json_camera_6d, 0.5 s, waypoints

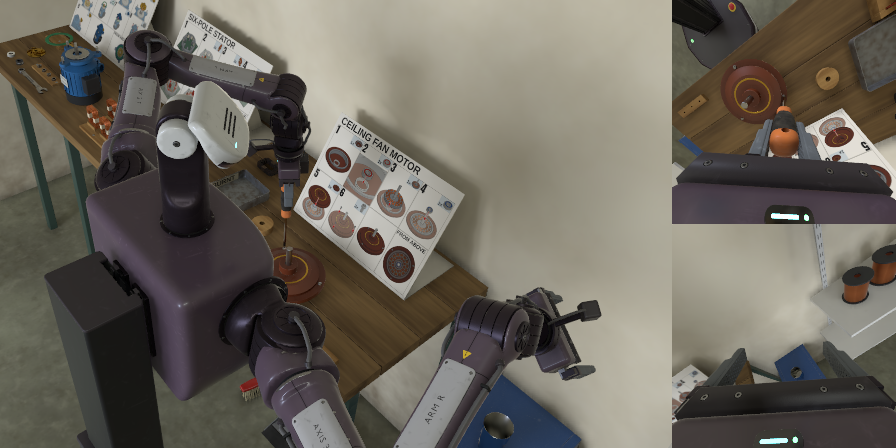R 374 177 1109, 63 16 76, 29 86 -42, 110. L -112 -66 1630, -5 74 67, -9 -68 73, 31. Base. Camera 1266, 9 -74 -67
{"right": {"position": [0.374, 0.177, 1.109], "rotation": [0.724, -0.482, -0.493, 0.291, 0.862, -0.415], "gripper": 0.110}, "left": {"position": [-0.112, -0.066, 1.630], "rotation": [-0.995, 0.025, -0.101, -0.092, -0.676, 0.731], "gripper": 0.031}, "base": [0.000, 0.000, 0.000]}

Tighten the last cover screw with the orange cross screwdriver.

{"right": {"position": [0.374, 0.176, 1.109], "rotation": [0.724, -0.482, -0.493, 0.291, 0.862, -0.415], "gripper": 0.110}, "left": {"position": [-0.114, -0.064, 1.633], "rotation": [-0.726, 0.440, -0.528, -0.684, -0.535, 0.496], "gripper": 0.022}, "base": [0.000, 0.000, 0.000]}
